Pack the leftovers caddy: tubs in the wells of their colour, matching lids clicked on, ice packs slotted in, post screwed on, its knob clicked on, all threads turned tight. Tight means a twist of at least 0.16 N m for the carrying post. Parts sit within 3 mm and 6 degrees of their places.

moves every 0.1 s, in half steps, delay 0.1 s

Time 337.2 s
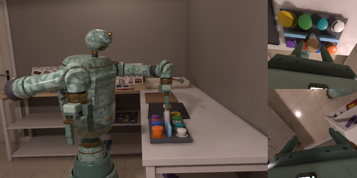C511 R450582436500600500536500593110e384540464 L542586555500600500486500401056e537542627

L500448567500498500500
L502470591
L502488604
L502496607
L502500607
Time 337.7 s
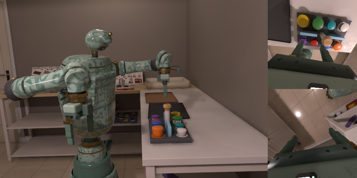C511 R450582436500600500536500593110e384540464 L543577576501600499486499401056e539537650

L502500607
L502500607e482510598
L502500607
L502500607
L501500605
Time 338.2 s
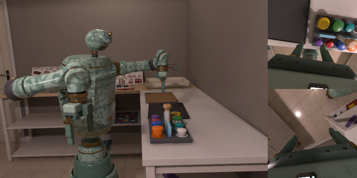C511 R450582436500600500536500593110e384540464 L544576605501600499486499401056e533539677

L501500592
L500500570
L500500544
hold
hold
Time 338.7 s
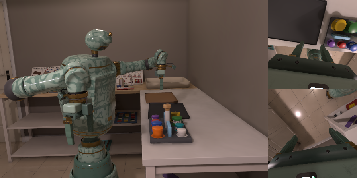C511 R450582436500600500536500593110e384540464 L544576623501600499486499401056e526540691

L500500500501500502500
hold
hold
hold
hold
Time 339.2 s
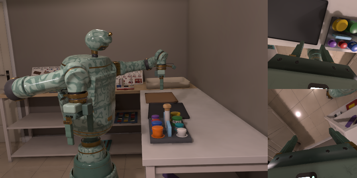C511 R450582436500600500536500593110e384540464 L544576623500600500486500401056e526539691

hold
hold
hold
hold
hold
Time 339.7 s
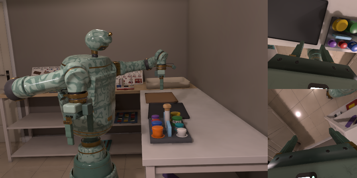C511 R450582436500600500536500593110e384540464 L544576623500600500486500401056e526539691

done
